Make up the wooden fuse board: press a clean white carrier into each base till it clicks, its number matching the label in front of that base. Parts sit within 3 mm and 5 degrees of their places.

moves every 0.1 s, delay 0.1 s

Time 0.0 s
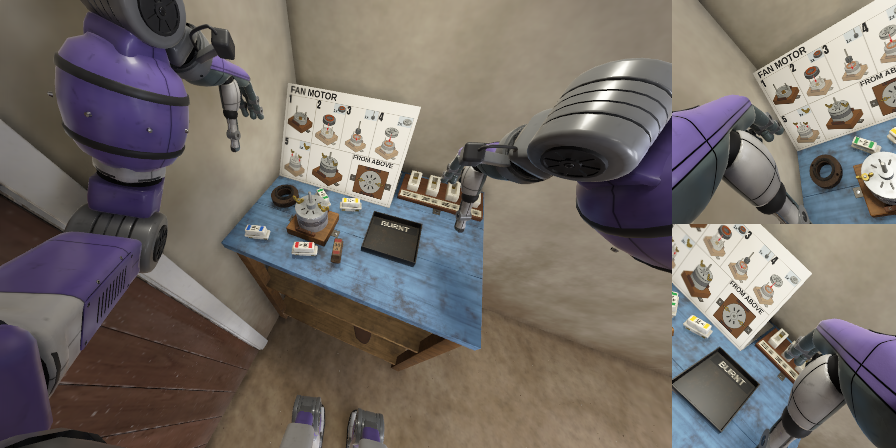C553 R554572319500600500513500599096t515488623i521606624m504606625r487607622e612552260 L457558352500600500487500401096t515512623i521394624m504394625r487393622e423567293 E508552

hold
B500499499
B500495497
B500490494
B501485490
B501480486
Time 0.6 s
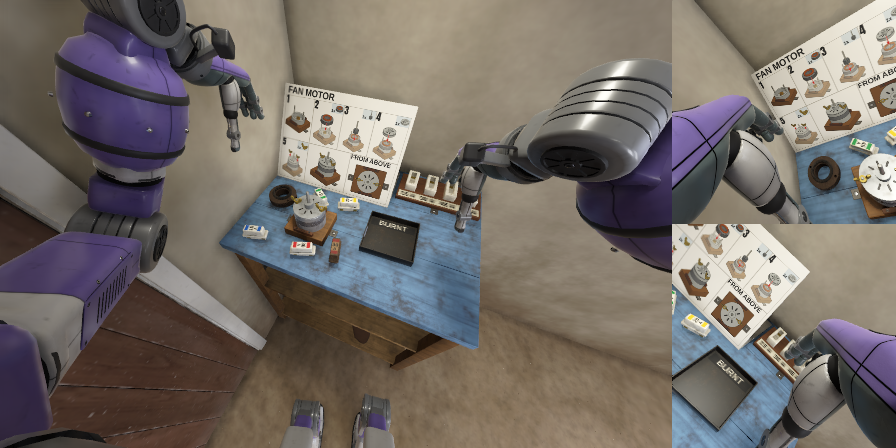C553 R554572319500600500513500599096t515488623i521606624m504606625r487607622e614552259 L457558352500600500487500401096t515512623i521394624m504394625r487393622e425567293 E508552

B501475484
B500471482
B500467479
B500465477
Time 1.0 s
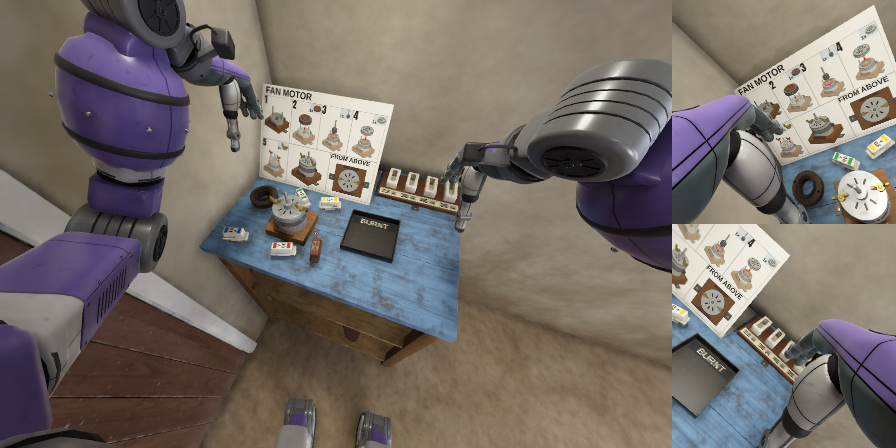C553 R554572319500600500513500599096t515488623i521606624m504606625r487607622e615552259 L457558352500600500487500401096t515512623i521394624m504394625r487393622e426567293 E508552

B501464476
B501462475
B501461474
B500461474
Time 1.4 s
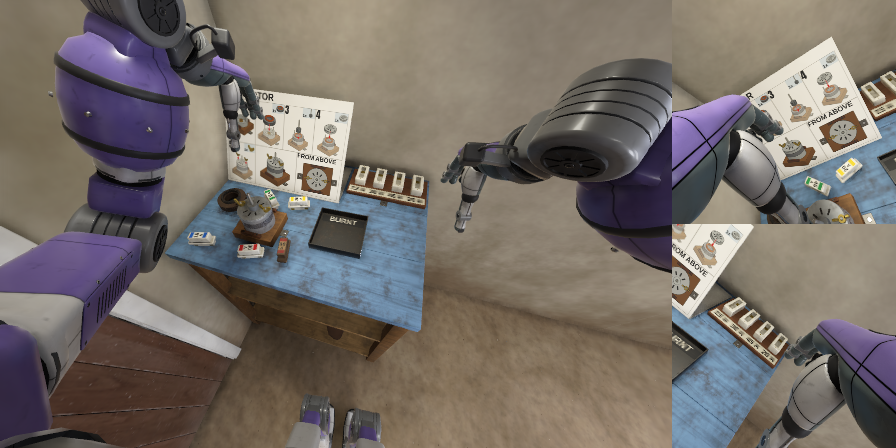C553 R554572319500600500513500599096t515488623i521606624m504606625r487607622e615552258 L457558352500600500487500401096t515512623i521394624m504394625r487393622e426567293 E508552

B500461475
B500463476
B501465477
B501468479
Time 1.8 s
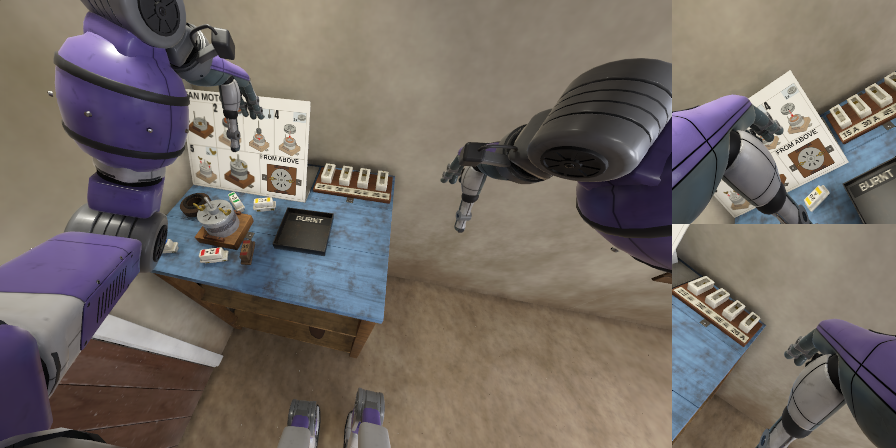C553 R554572319500600500513500599096t515488623i521606624m504606625r487607622e614552259 L457558352500600500487500401096t515512623i521394624m504394625r487393622e425567294 E508552

B501471481
B500475484
B500480487
B500485490
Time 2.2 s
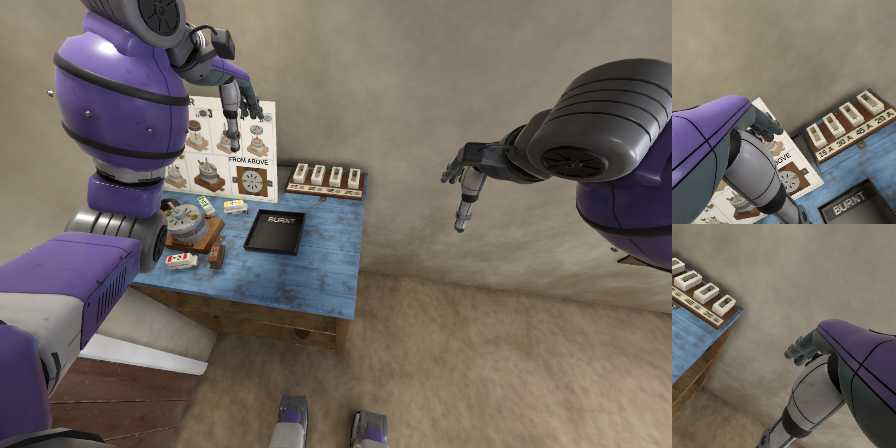C553 R554572319500600500512500599096t515488623i521606624m504606625r487607622e613552259 L457558352500600500488500401096t515512623i521394624m504394625r487393622e424567293 E508552

B501490493
B501495496
hold
hold
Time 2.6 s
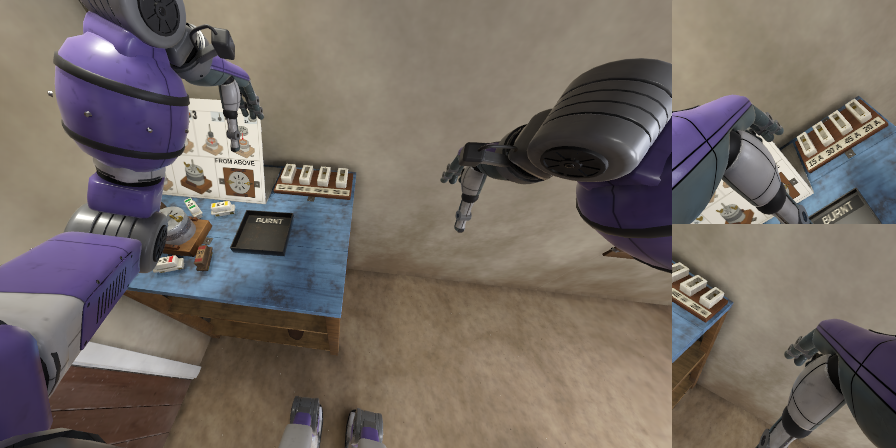C553 R554572319500600500512500599096t515488623i521606624m504606625r487607622e612552260 L457558352500600500488500401096t515512623i521394624m504394625r487393622e423567293 E508552

hold
hold
hold
hold
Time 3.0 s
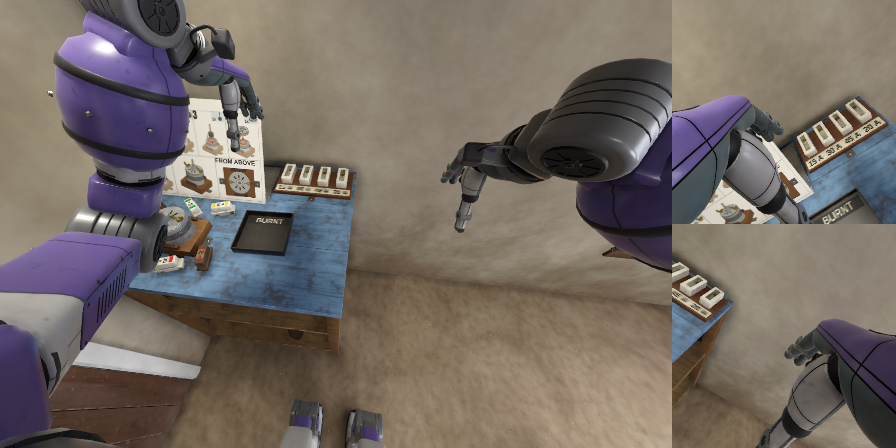C553 R554572319500600500513500599096t515488623i521606624m504606625r487607622e612552260 L457558352500600500487500401096t515512623i521394624m504394625r487393622e423567293 E508552

hold
R500501500 L500501500
R500508500499500500500e502503501 L500508501499500500500e499507501
R500517500e504510504 L500518501e498516504
R500525500499500500500e505519506 L500526501499500500500e493523505
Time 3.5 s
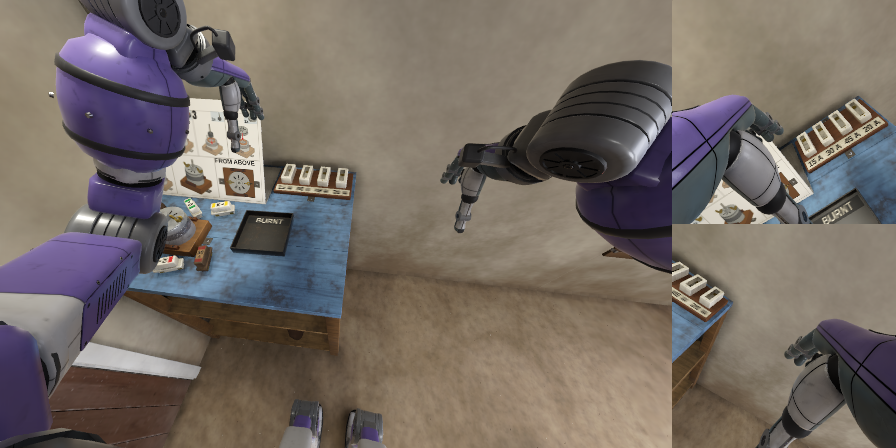C553 R554574318500600499513501599096t515488623i521606624m504606625r487607622e613553260 L457559351500600499487499401096t515512623i521394624m504394625r487393622e423569292 E508552

R500527500e505523506 L500528500e489524505
R500526500e504524505 L500526500500500500500e487522504
R500523500e503523505 L500523499e490520505
R500521500e502522505 L500520500e492519505
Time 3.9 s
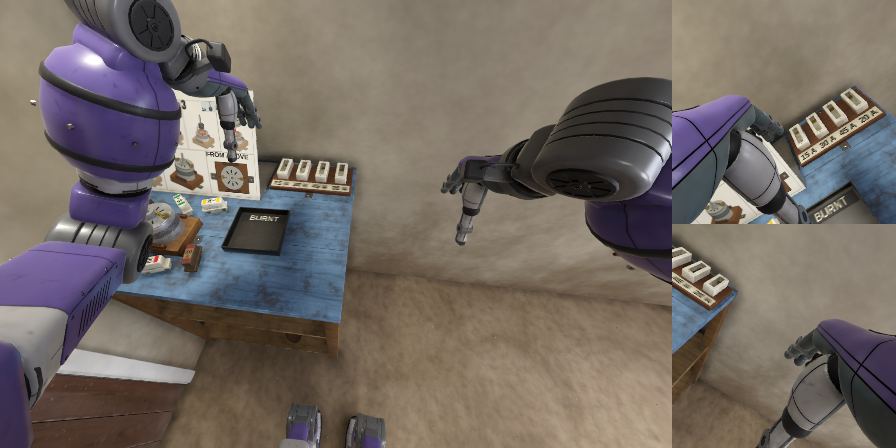C553 R553574312500600499513501599096t515488623i521606624m504606625r487607622e614552256 L456560346500600498488498401096t515512623i521394624m504394625r487393622e417568289 E508552

R500519500e502521505 L500518500e493518504
R500519500e502521505 L500518500e494518504
R500516500e502519504 L500516499501500500500e495518504
R500517500501500500500e502519504 L500516499e496519504
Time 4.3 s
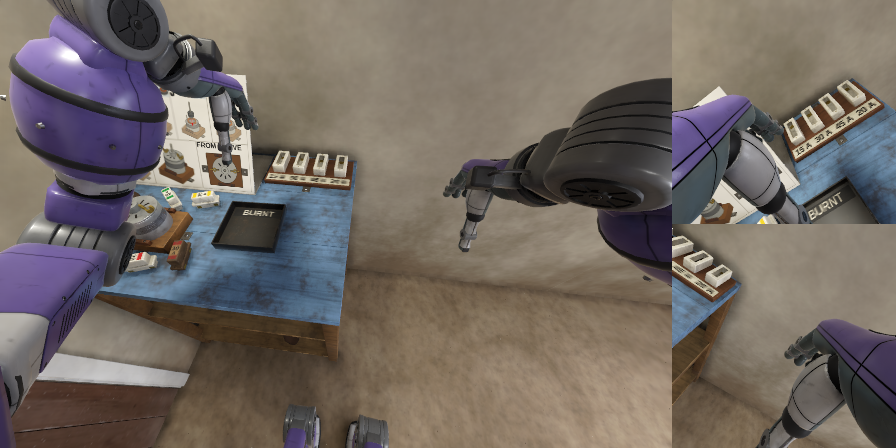C553 R552572309500600499512501599096t515488623i521606624m504606625r487607622e614551255 L456558342500600499488499401096t515512623i521394624m504394625r487393622e415566287 E508552

R500511500e502515505 L500510500501500500500e498515506
R500504500 L500504500
hold
L500499500
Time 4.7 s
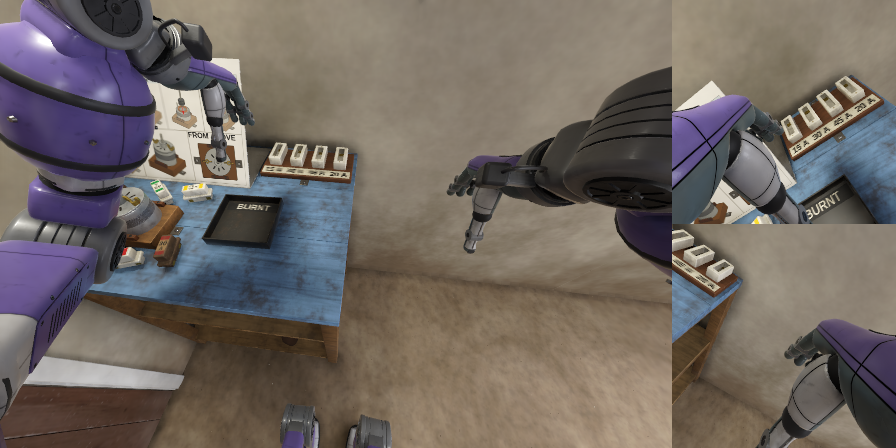C553 R552569307500600500513500599096t515488623i521606624m504606625r487607622e614547254 L455554340500600500488500401096t515512623i521394624m504394625r487393622e414562287 E508552

hold
hold
E503498
E521484
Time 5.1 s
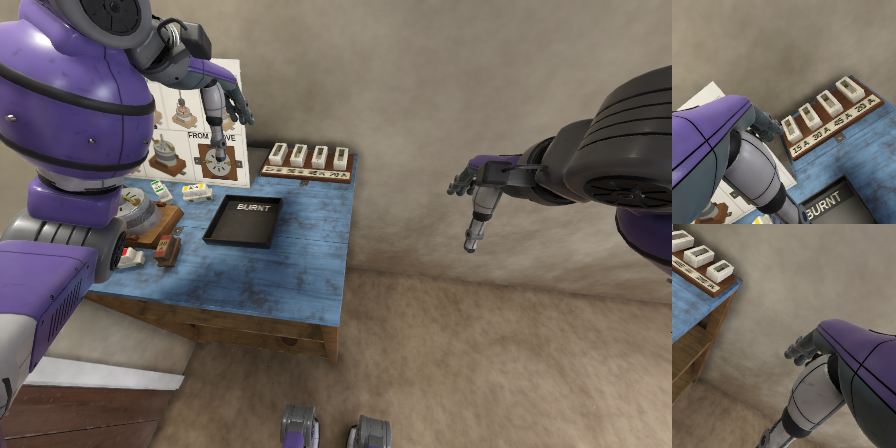C553 R552569307500600500513500599096t515488623i521606624m504606625r487607622e614548254 L455555341500600500487500401096t515512623i521394624m504394625r487393622e414563287 E508552

E549463
E576443
E587435
E574444
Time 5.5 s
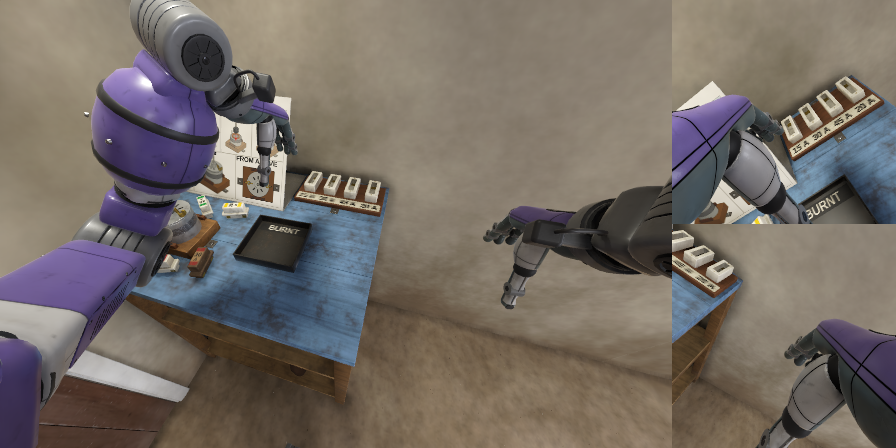C542 R570573290500600500537500593096t515488623i521606624m504606625r487607622e617552224 L484559346500600500464500407096t515512623i521394624m504394625r487393622e431567304 E522542

hold
hold
hold
hold
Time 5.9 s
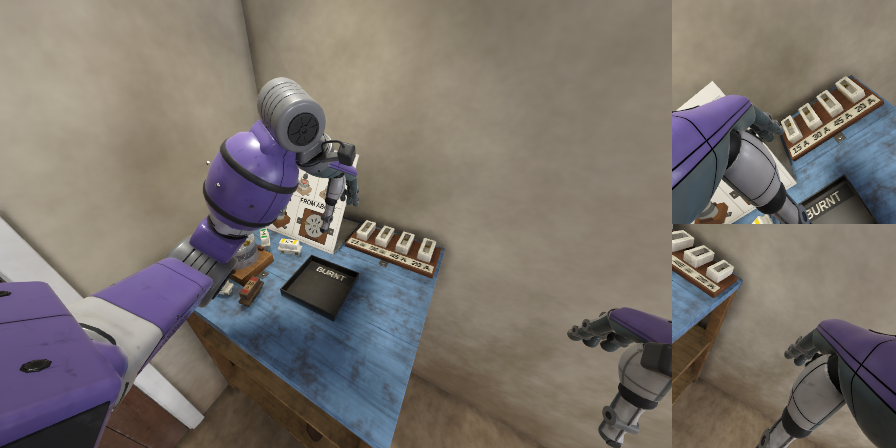C535 R579576277500600500551500586096t515488623i521606624m504606625r487607622e615555204 L503562346500600500449500414096t515512623i521394624m504394625r487393622e444570313 E531535

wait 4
Li498500500m500513500r500505501
Li496500500m500539491r500528499
Li495500500m501557468r501560478
Lm502548453r502560452
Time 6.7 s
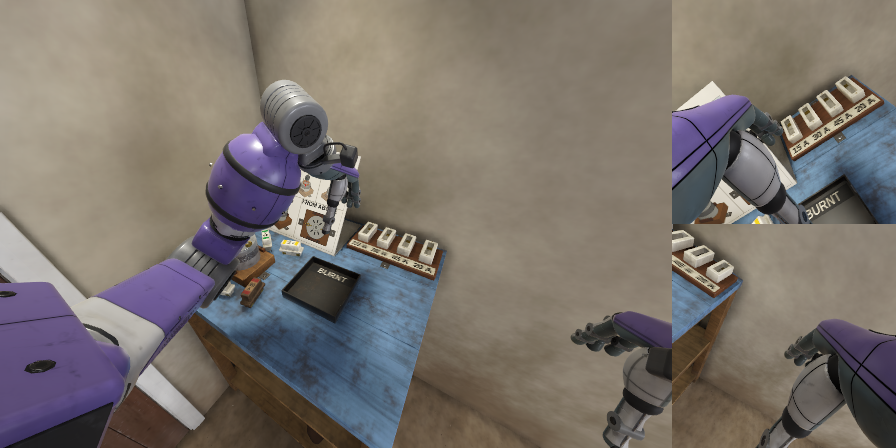C535 R579576277500600500551500586096t515488623i521606624m504606625r487607622e615555204 L504562346500600500449500414090t515512623i518395624m504420622r487410622e444570314 E531535

Li498500500m502525459r504536447
Lr502509468
Lm501501492r500501490
Lm500500498r500500496
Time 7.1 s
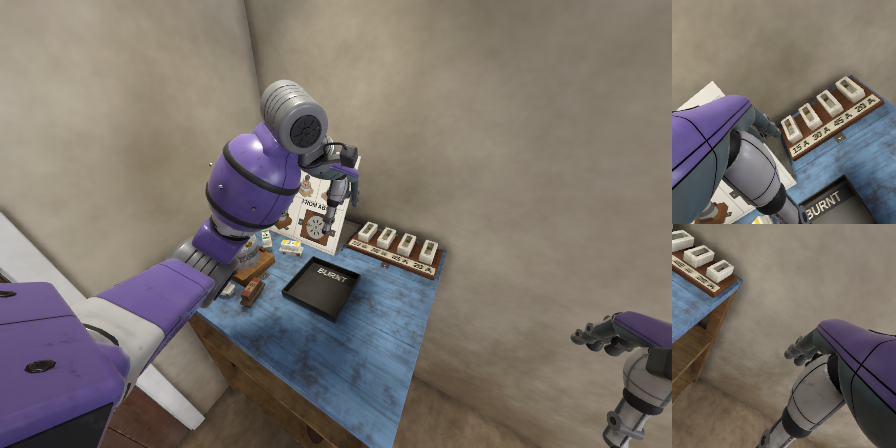C535 R579576277500600500551500586096t515488623i521606624m504606625r487607622e615555204 L504562346500600500449500414072t515512623i516395624m506457576r490460570e444570314 E531535

L497502502500502500500t500496501i499504501
L491507508500508500500t500490501i499510501e478498497
L484511513500514499500t500489501i500511501e463494494
L479514516500518499500t500488500i500506500e456491491
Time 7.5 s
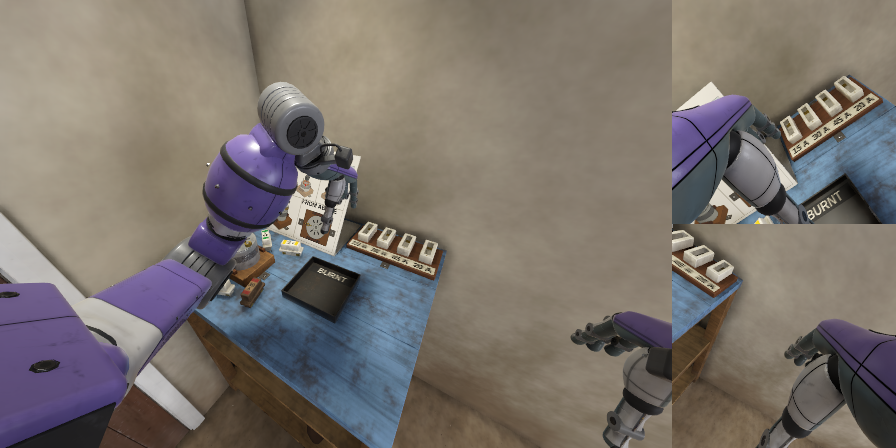C535 R579576277500600500551500586096t515488623i521606624m504606625r487607622e615555204 L501563348499600500443500418061t515506624i515402625m506457574r490460566e436569312 E531535

L479514517500520499500t500495500i500506500e463495489
L479515517500520500500i500504500
L479515517500519500500t500491501i500513501m500500498r500500498
L478516517500519500500t500498500i500501500m500500499r500500499
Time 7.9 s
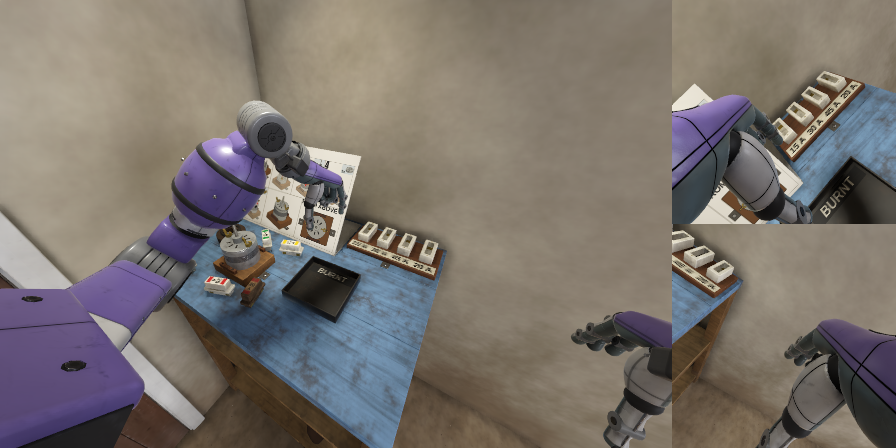C535 R579576277500600500551500586096t515488623i521606624m504606625r487607622e615555204 L492569355500600500422500437051t515498624i515409625m506457574r490460566e425567308 E531535

L479515517500519500500i500499500m500500501
L479515517500519500500m500500501r500500501
L479515518500520500500
L479515517501520500500
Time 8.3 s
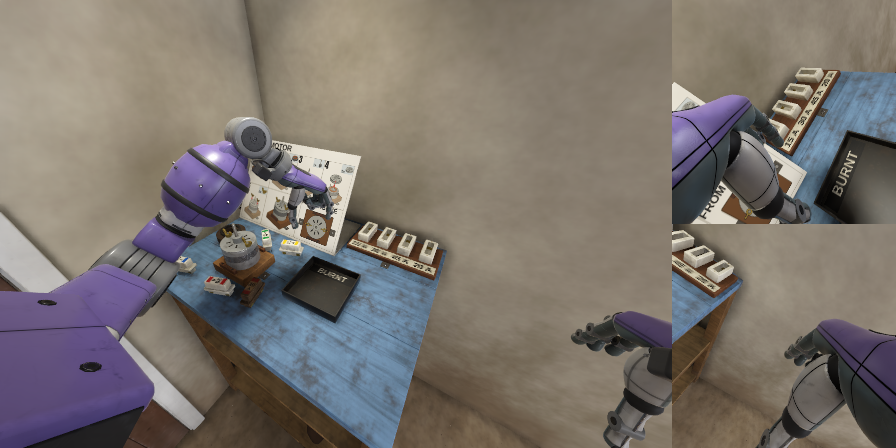C535 R579576277500600500551500586096t515488623i521606624m504606625r487607622e615555204 L484576362500600500408500461048t515496624i515410625m506457574r490460566e422566307 E531535

L479515517501519500500
L479516517500519500500
L480517517500520500500
L481518516500520500500
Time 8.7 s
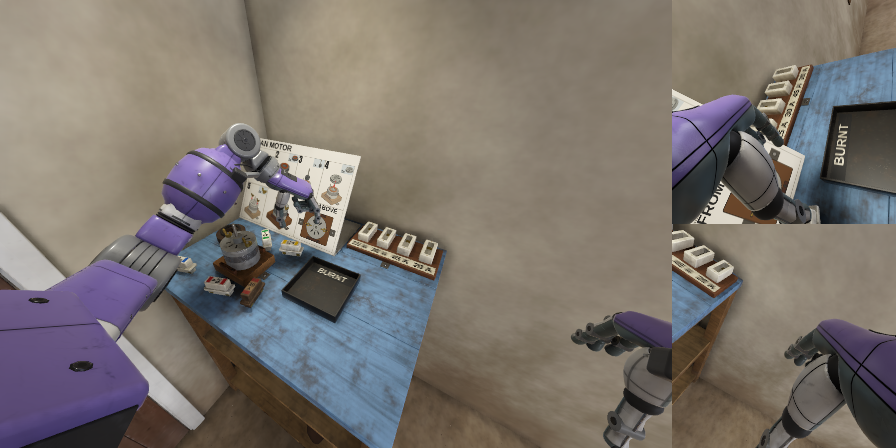C535 R579576277500600500551500586096t515488623i521606624m504606625r487607622e615555204 L475582369501600500401501488048t515496624i515410625m506457574r490460566e424564310 E531535

L482520515501519501500
L484522513501517501500
L487524510501514501500
L493525506
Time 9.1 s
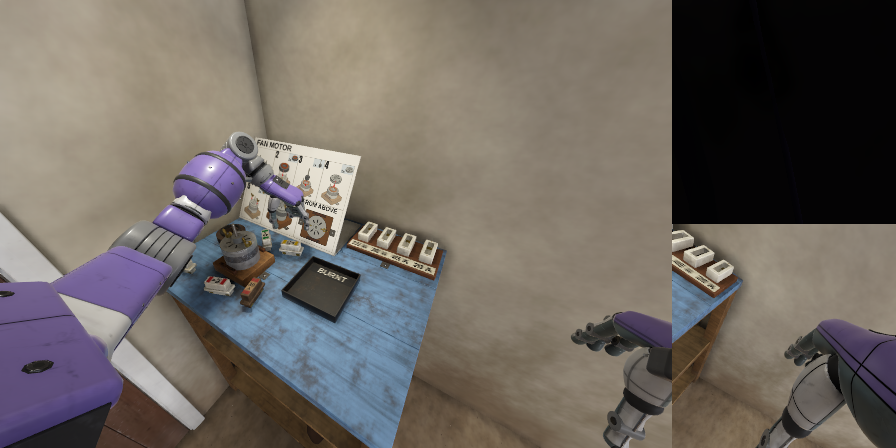C535 R579576277500600500551500586096t515488623i521606624m504606625r487607622e615555204 L468591375501600500401501514048t515496624i515410625m506457574r490460566e430560314 E531535

L497522503
L499512501500500500500
hold
L500500500
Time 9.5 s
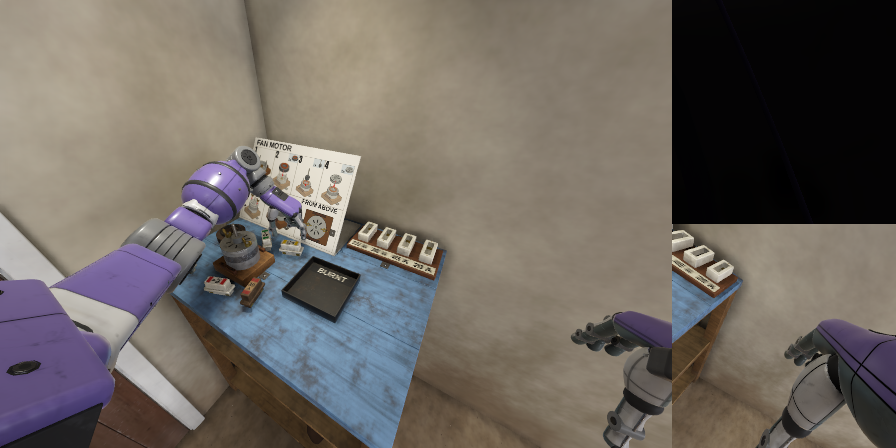C535 R579576277500600500551500586096t515488623i521606624m504606625r487607622e615555204 L466598376501600500402501518048t515496624i515410625m506457574r490460566e432561314 E531535

hold
L500499501
L501495503
L502494504
L502500505
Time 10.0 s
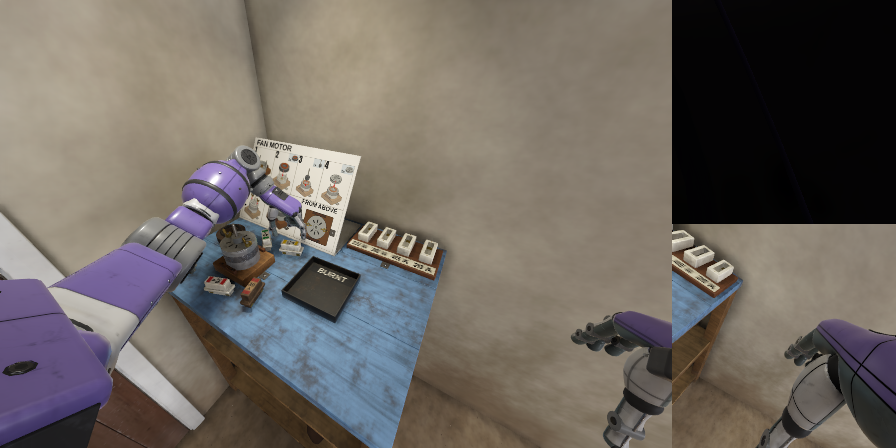C535 R579576277500600500551500586096t515488623i521606624m504606625r487607622e615555204 L466596377501600500402501518048t515496624i515410625m506457574r490460566e433560315 E531535

L501506504
hold
L500501501
hold
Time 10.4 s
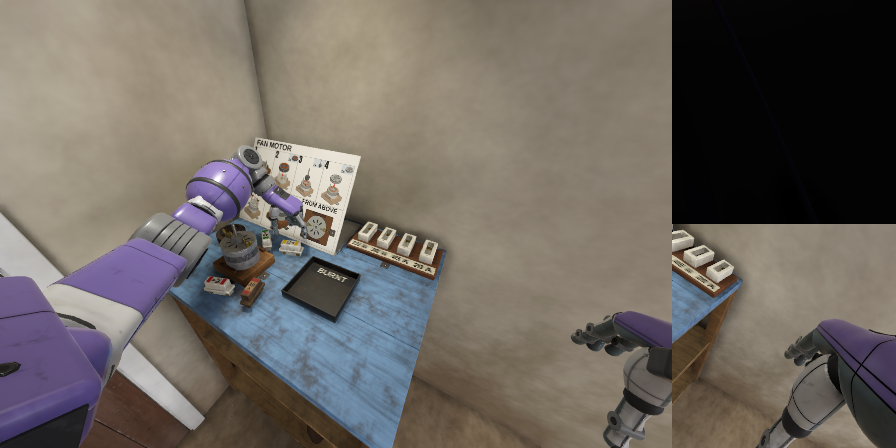C535 R579576277500600500551500586096t515488623i521606624m504606625r487607622e615555204 L467598378501600500402501518048t515496624i515410625m506457574r490460566e434560315 E531535

hold
L500500500500498500500
L500500500500496500500
L500500500500496500500
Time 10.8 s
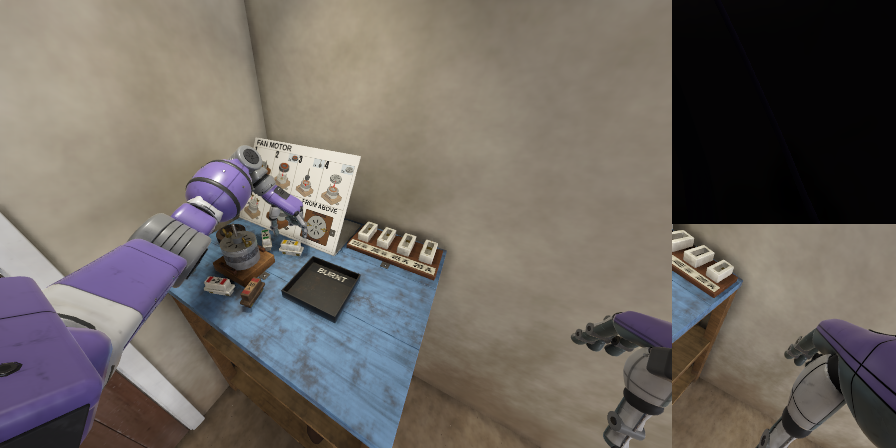C535 R579576277500600500551500586096t515488623i521606624m504606625r487607622e615555204 L467598378501600500401500516048t515496624i515410625m506457574r490460566e433560315 E531535

hold
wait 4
L499499500
L499499500500500501500
L499499500
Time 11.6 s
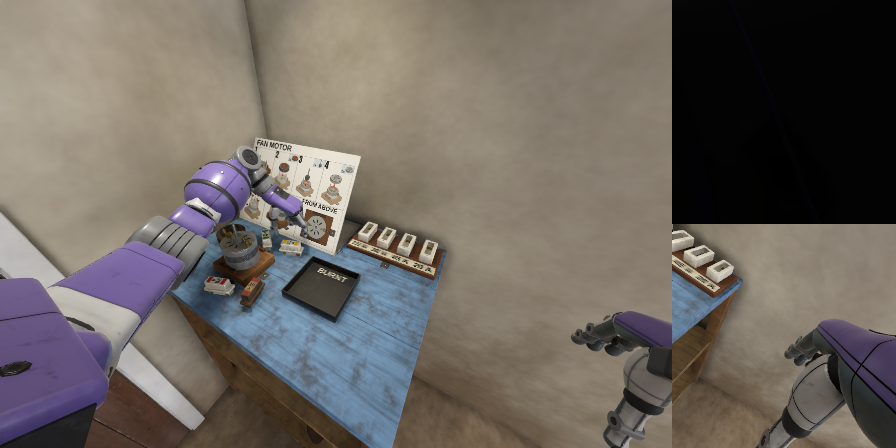C535 R579576277500600500551500586096t515488623i521606624m504606625r487607622e615555204 L467597378500600500401500514048t515496624i515410625m506457574r490460566e433561315 E531535

hold
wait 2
L500500500500499500500
hold
hold
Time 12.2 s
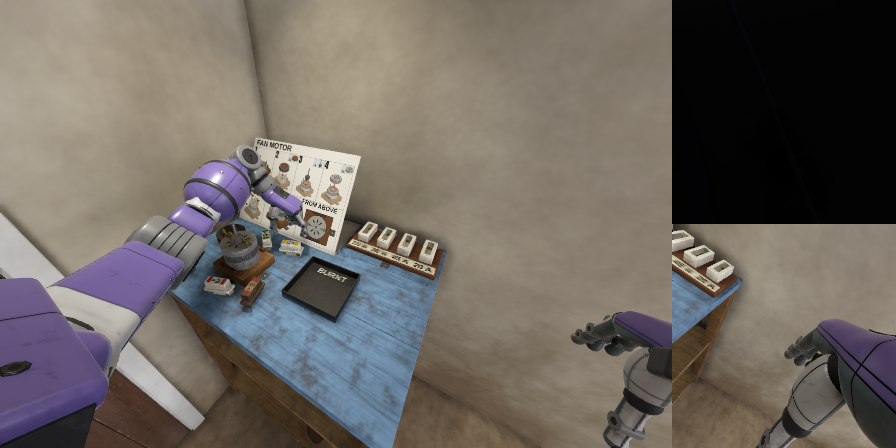C535 R579576277500600500551500586096t515488623i521606624m504606625r487607622e615555204 L466597378500600500401500513048t515496624i515410625m506457574r490460566e432561314 E531535

L499508496500503500500
L498516493500505499500
L498521494500504499500
L499519498
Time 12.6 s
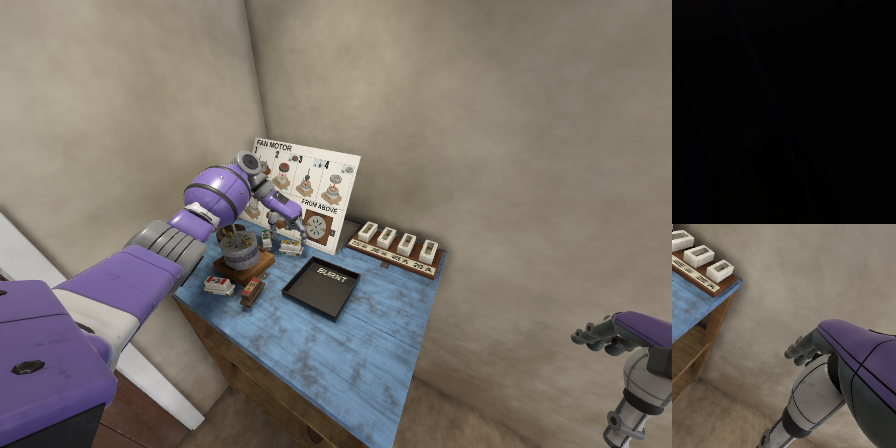C535 R579576277500600500551500586096t515488623i521606624m504606625r487607622e615555204 L466603376501600500402500518048t515496624i515410625m506457574r490460566e432563313 E531535

L500512500
L500505500
hold
hold
Lt500494500i500506500
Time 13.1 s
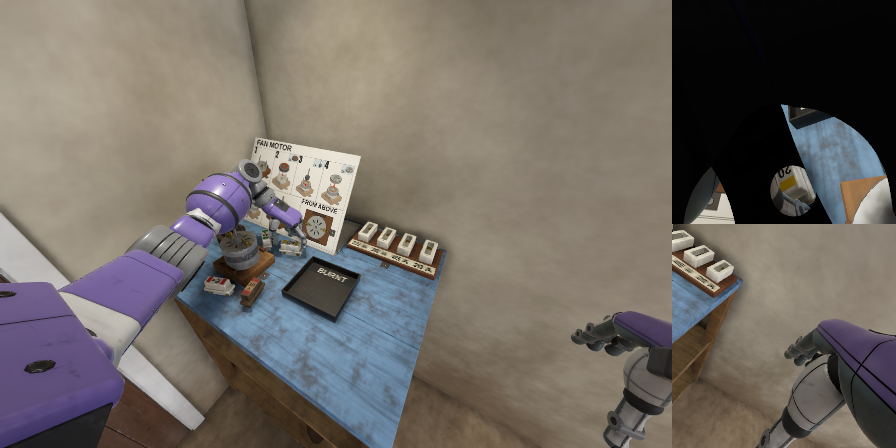C535 R579576277500600500551500586096t515488623i521606624m504606625r487607622e615555204 L466606376501600500402501518048t515496624i515410625m506457574r490460566e432564313 E531535

Lt500488500i500511500
Lt500488500i500512500
Lt500489500i500512500
Lt500501500i500501500
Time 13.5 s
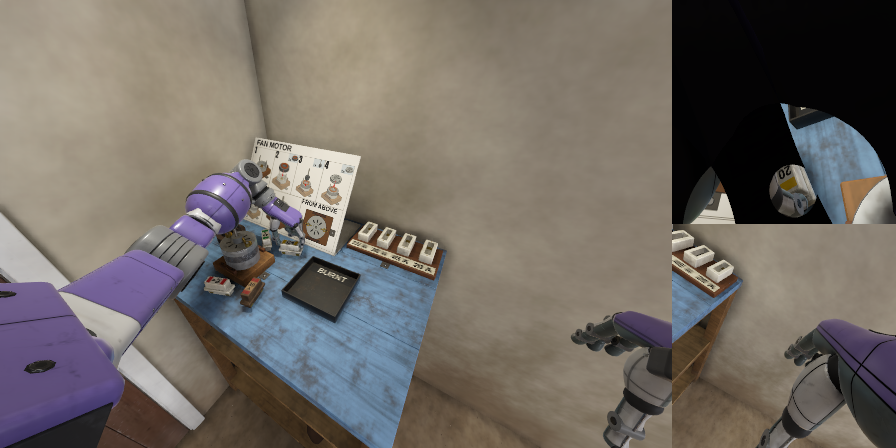C535 R579576277500600500551500586096t515488623i521606624m504606625r487607622e615555204 L466606376501600500402500518034t515487625i515420626m506457574r490460566e432564313 E531535

Lt500492499i501509499m500500499r500500499
Lt501482497i502518497m500500497r500500497
Lt502475496i503525495
L500494500m500500497r500500497
L500483500t502474495i503527494m500500497r500500497
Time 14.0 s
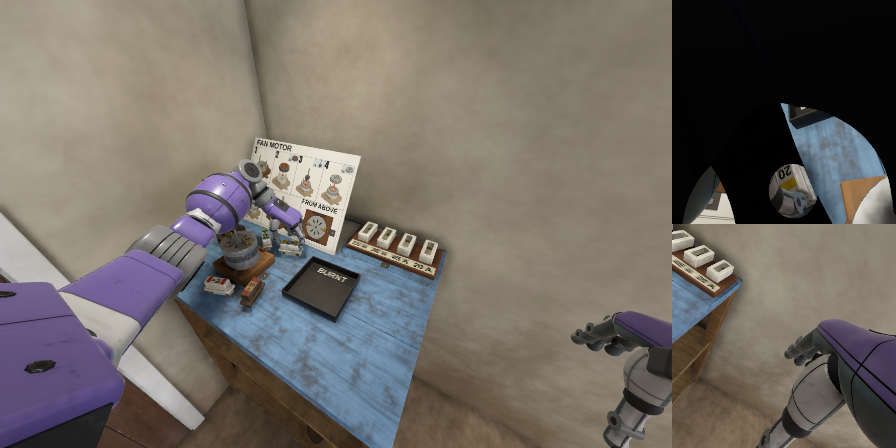C535 R579576277500600500551500586096t515488623i521606624m504606625r487607622e615555204 L466606376500600500402500518032t515486624i515421625m506456572r490460563e432564313 E531535

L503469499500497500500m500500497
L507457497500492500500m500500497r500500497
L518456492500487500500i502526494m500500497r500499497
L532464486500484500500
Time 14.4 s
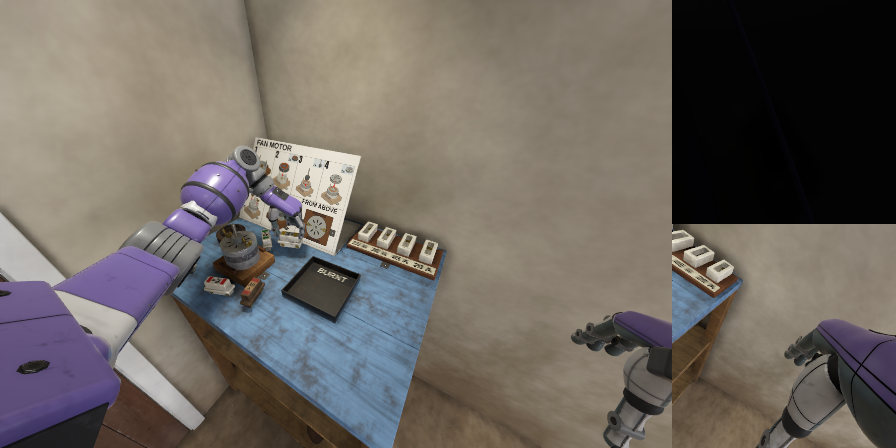C535 R579576277500600500551500586096t515488623i521606624m504606625r487607622e615555204 L468592376500600500401500510032t515486624i516421625m506456568r490460560e429562313 E531535

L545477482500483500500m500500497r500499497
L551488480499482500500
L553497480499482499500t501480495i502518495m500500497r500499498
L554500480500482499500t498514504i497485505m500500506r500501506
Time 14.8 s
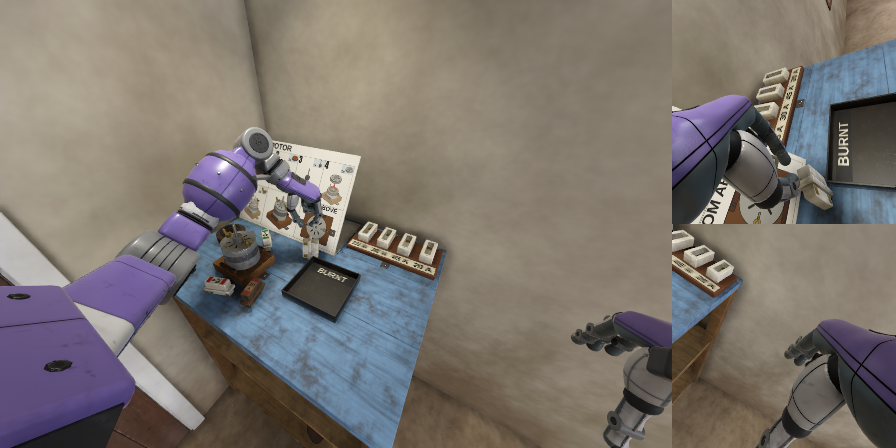C535 R579576277500600500551500586096t515488623i521606624m504606625r487607622e615555204 L486583368499600500401499486000t517462620i518446620m506456565r490458557e431568311 E531535

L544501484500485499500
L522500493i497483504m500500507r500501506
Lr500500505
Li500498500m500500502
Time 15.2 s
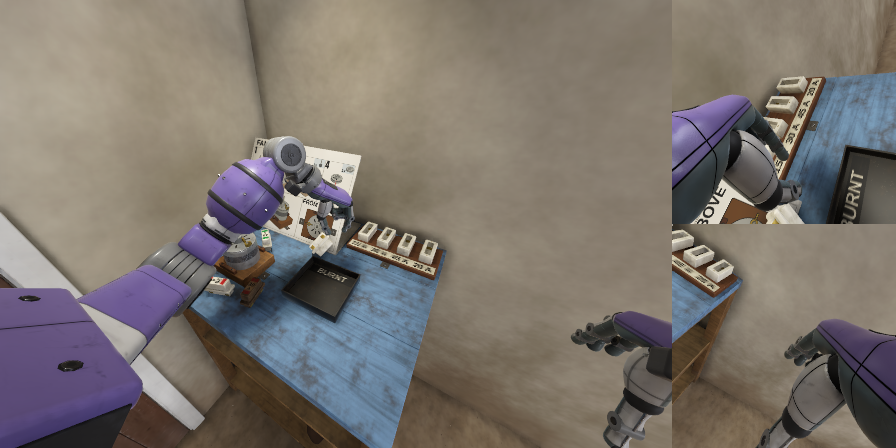C535 R579576277500600500551500586096t515488623i521606624m504606625r487607622e615555204 L501584363500600500405500469018t515477624i515430625m506457571r490459563e435571311 E531535

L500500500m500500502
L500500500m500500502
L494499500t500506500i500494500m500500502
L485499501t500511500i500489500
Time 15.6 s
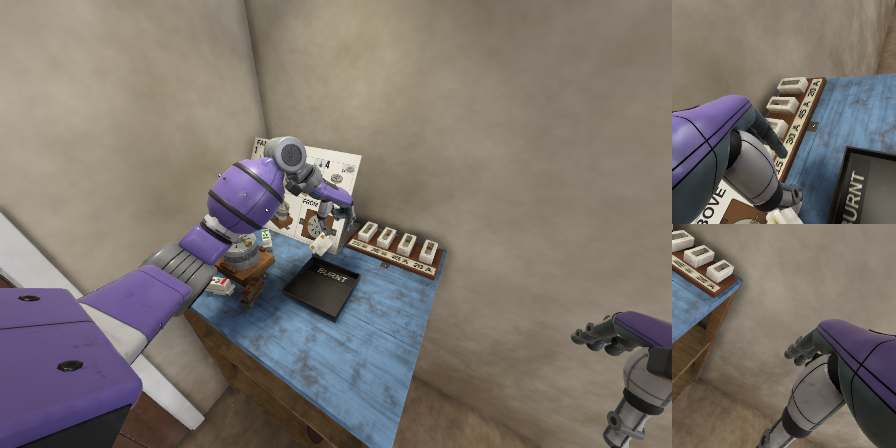C535 R579576277500600500551500586096t515488623i521606624m504606625r487607622e615555204 L501584363500600500405500470020t515478624i515429625m506457573r490459566e434571310 E531535

L476498502t500516500i500484500
L470498503t500515500i500485500
L471497503
L477498502
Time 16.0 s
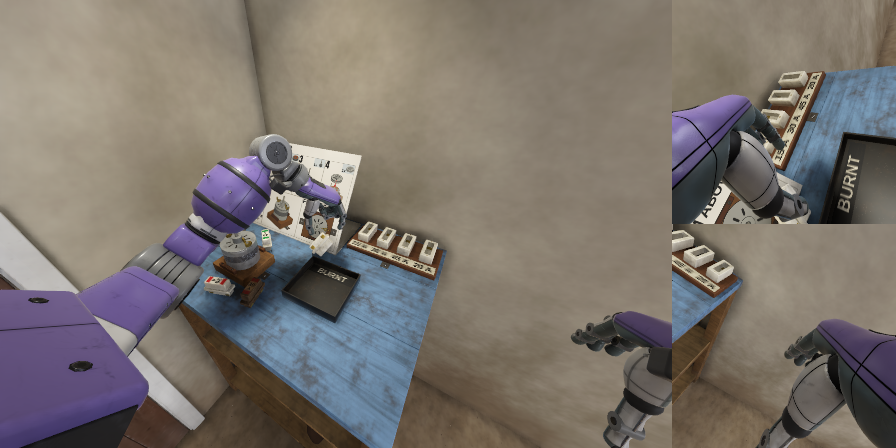C535 R579576277500600500551500586096t515488623i521606624m504606625r487607622e615555204 L490583364500600501405501470045t515494625i515411625m506457574r490459566e427570308 E531535

L486499501t500502500
hold
hold
L502503500505505504500t500499500i500502500
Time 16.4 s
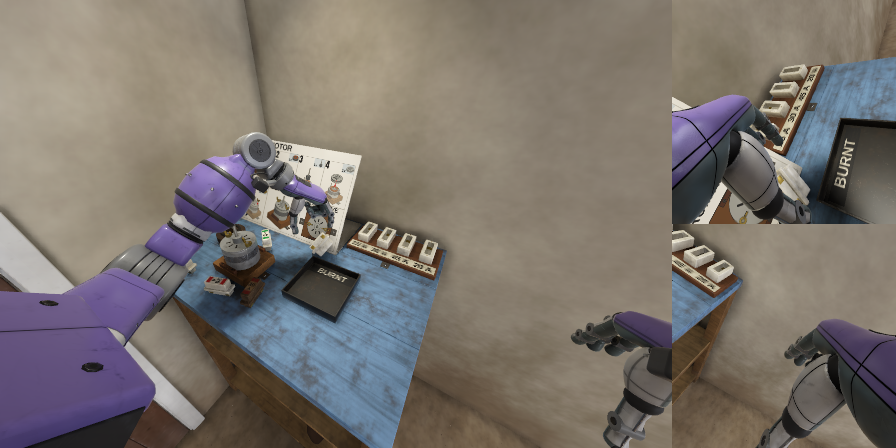C535 R579576277500600500551500586096t515488623i521606624m504606625r487607622e615555204 L486582365500600500405500470050t515498625i515409625m506457574r490459566e425569307 E531535

L503506500509510508500t500496500i500506500
L504508499511512509500
L505508499511513509500t500496500i500506500
L504509499511513510500t500496500i500504500
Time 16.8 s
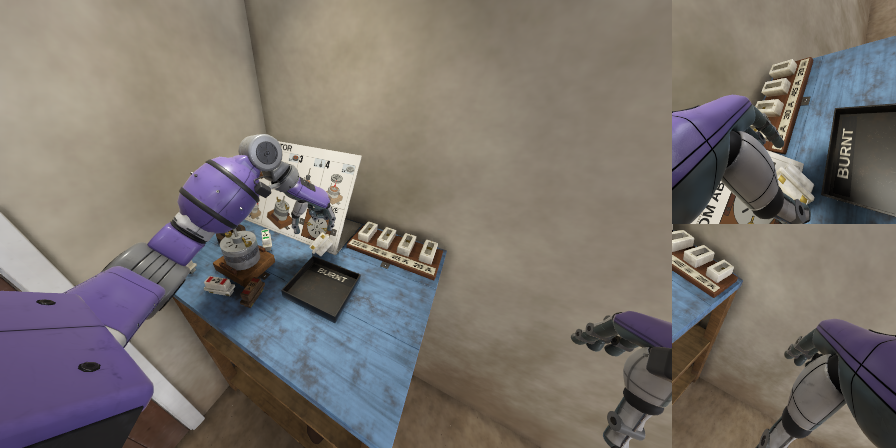C535 R579576277500600500551500586096t515488623i521606624m504606625r487607622e615555204 L486585365491599513402493482044t515494624i515414625m506457574r490459566e425569308 E531535

L504508500511513510500t500496500
L503508500511513509500t500496500
L504508499511512509500t500499500i500503500
L503509499511512509500t500493500i500509500m500500498r500500498
